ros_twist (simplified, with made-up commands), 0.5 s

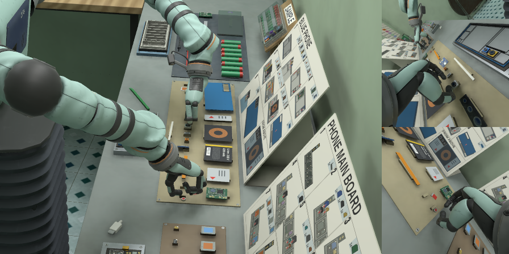R 521 -261 20, 0 0 -100, 97 26 0, 5, tips 15 27 90, 15 53 91, 5 37 62. L 521 44 30, 0 0 -100, 2 100 0, 10, tips 15 -23 91, 15 -55 91, 5 -36 62. Base. Camera 530 -1356 853, -1 86 -52, 100 4 5

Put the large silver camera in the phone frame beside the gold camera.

right_twist: {linear: {x: 0.000, y: 0.001, z: -0.001}, angular: {x: 0.00, y: 0.00, z: 0.00}}
right_gripper: {position: 0.005}
right_thumb: {thumb_x: 0.000, thumb_y: 0.000, thumb_z: 0.000}
right_index: {index_x: 0.000, index_y: 0.000, index_z: 0.000}
right_middle: {middle_x: 0.000, middle_y: 0.000, middle_z: 0.000}
left_twist: {linear: {x: -0.009, y: 0.003, z: -0.021}, angular: {x: 0.00, y: 0.00, z: 0.00}}
left_gripper: {position: 0.010}
left_thumb: {thumb_x: 0.000, thumb_y: 0.000, thumb_z: 0.000}
left_index: {index_x: 0.000, index_y: 0.000, index_z: 0.000}
left_middle: {middle_x: 0.000, middle_y: 0.000, middle_z: 0.000}
cmd_vel: {linear: {x: 0.000, y: 0.000}, angular: {z: 0.000}}
